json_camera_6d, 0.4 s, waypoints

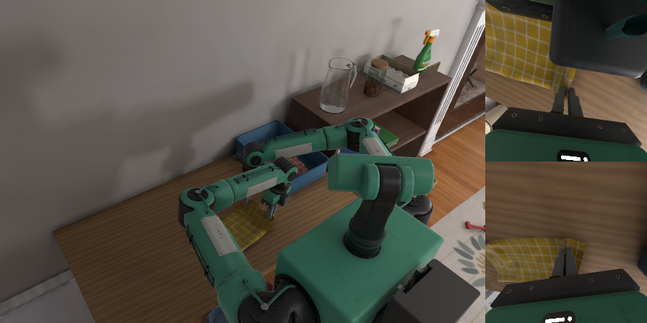R 15 146 1511, -13 82 55, 63 -36 69, 2. L 103 193 1460, -17 79 59, 64 -36 68, 8. Base. Camera 1158, 4 -75 -66
{"right": {"position": [0.015, 0.146, 1.511], "rotation": [-0.767, -0.436, 0.471, 0.629, -0.365, 0.687], "gripper": 0.002}, "left": {"position": [0.103, 0.193, 1.460], "rotation": [-0.752, -0.491, 0.440, 0.635, -0.363, 0.681], "gripper": 0.008}, "base": [0.000, 0.000, 0.000]}

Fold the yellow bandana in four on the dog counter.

{"right": {"position": [0.018, 0.154, 1.527], "rotation": [-0.761, -0.455, 0.463, 0.639, -0.402, 0.655], "gripper": 0.003}, "left": {"position": [0.106, 0.205, 1.479], "rotation": [-0.755, -0.477, 0.450, 0.641, -0.389, 0.662], "gripper": 0.006}, "base": [0.000, 0.000, 0.000]}
